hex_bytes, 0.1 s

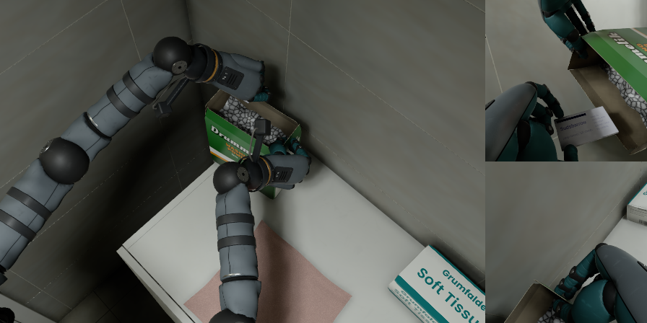R 73 950 517, 6 59 81, 93 25 -25, 5, tips 15 32 123, 21 51 126, 5 53 124, -13 50 122, -28 49 109. L -11 858 616, 21 69 69, -85 -22 48, 24, tips 16 -20 107, 16 -74 108, 6 -44 65, -10 -43 57, -22 -41 52. Camera 1166, -2 89 45, 100 3 0

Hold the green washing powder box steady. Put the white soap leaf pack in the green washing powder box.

800800800800800800FFF8008008008008008008008008008008008008008008008637D3864826832814E5F800800800800800800800800800800800800800800800
